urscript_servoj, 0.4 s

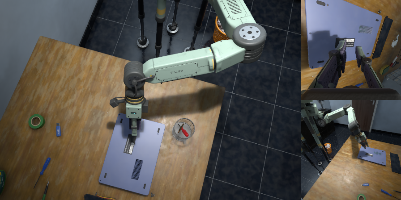R joints 11 109 95 100 106 76 5, 584 -523 127, 48 -30 -82, 70 -43 57, 20. Torso joints 585. Camera 737 -540 1067, -23 12 -97, 47 88 0
servoj([0.1983, 1.9097, 1.6616, 1.7495, 1.8560, 1.3299, 0.0944])
rq_move(212)
set_torso([0.585])

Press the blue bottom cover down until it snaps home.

servoj([0.1412, 1.8976, 1.5061, 1.8666, 1.8357, 1.4852, 0.0772])
rq_move(106)
